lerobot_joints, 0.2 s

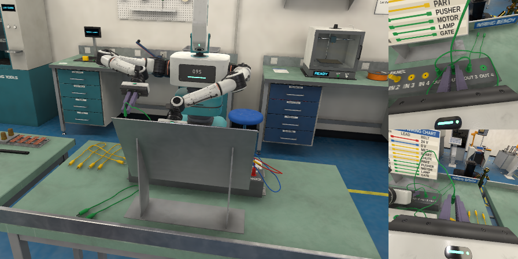R joints 117 63 -113 130 -145 63 85, 572 -245 247, 90 1 -44, 1 -100 0, 13. L joints 96 0 -112 67 -130 58 88, 706 -28 108, 78 -1 -63, 0 -100 2, 12. Torso joints 355. Base. Camera 1823 280 725, -91 -15 -39, -18 98 3
{"right_j1.pos": 116.7, "right_j2.pos": 62.8, "right_j3.pos": -113.2, "right_j4.pos": 130.4, "right_j5.pos": -144.9, "right_j6.pos": 63.4, "right_j7.pos": 84.6, "right_grip.pos": 10, "left_j1.pos": 96.2, "left_j2.pos": 0.2, "left_j3.pos": -111.8, "left_j4.pos": 67.0, "left_j5.pos": -129.7, "left_j6.pos": 57.9, "left_j7.pos": 88.3, "left_grip.pos": 10, "t1.pos": 354.7, "forward.pos": 0.0, "left.pos": 0.0, "turn_left.pos": 0.0}

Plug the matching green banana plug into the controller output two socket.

{"right_j1.pos": 116.6, "right_j2.pos": 62.7, "right_j3.pos": -113.2, "right_j4.pos": 130.2, "right_j5.pos": -144.9, "right_j6.pos": 63.2, "right_j7.pos": 84.5, "right_grip.pos": 0, "left_j1.pos": 95.3, "left_j2.pos": -0.1, "left_j3.pos": -112.2, "left_j4.pos": 66.3, "left_j5.pos": -130.2, "left_j6.pos": 57.4, "left_j7.pos": 88.6, "left_grip.pos": 0, "t1.pos": 354.6, "forward.pos": 0.1, "left.pos": 0.0, "turn_left.pos": 0.0}
